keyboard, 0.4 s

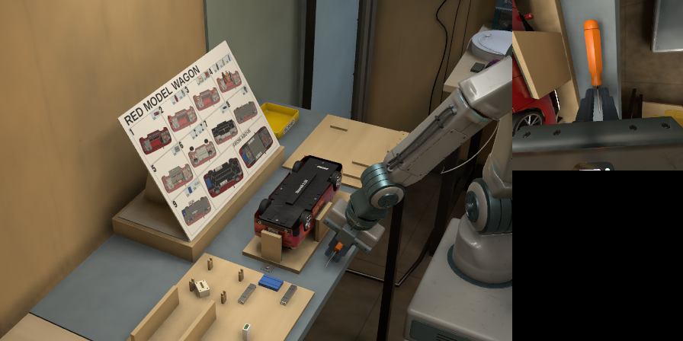R 151 964 1088, -34 92 19, 80 39 -45, 12. Camera 983, -1 57 82, 100 2 0

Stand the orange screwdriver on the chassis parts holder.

> d4 r8 s2
